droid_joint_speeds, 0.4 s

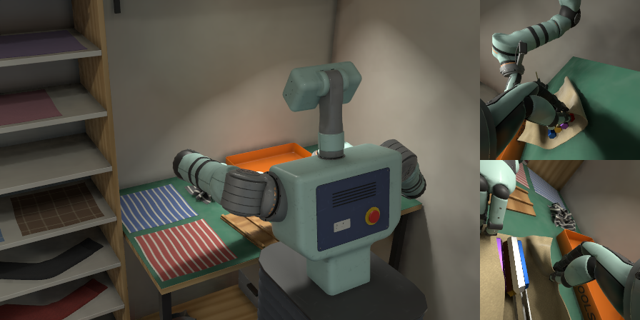R joints 27 51 -14 111 81 -79 18, 503 -246 57, 3 2 -100, 78 63 4, 0, tips 13 33 105, 19 41 105, 4 37 105. L joints 90 25 -100 95 34 -10 53, 403 -155 35, 3 -34 -94, -8 94 -34, 0, tips 13 -32 105, 18 -43 106, 3 -40 106. Torso joints 198. Base. Camera -899 811 1013, 78 -44 -44, -49 -87 2

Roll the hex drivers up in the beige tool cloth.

[0.00, 0.00, 0.00, 0.00, 0.00, 0.00, 0.00, 1.00, 0.000, 0.000, 0.000, 0.000, 0.000, 0.000, 0.000, 0.000, 0.000, 0.00, 0.00, 0.00, 0.00, 0.00, 0.00, 0.00, 1.00, 0.006, -0.046, -0.022, -0.005, 0.030, -0.015, 0.002, 0.018, -0.010, 0.000, 0.000, 0.000, 0.000]
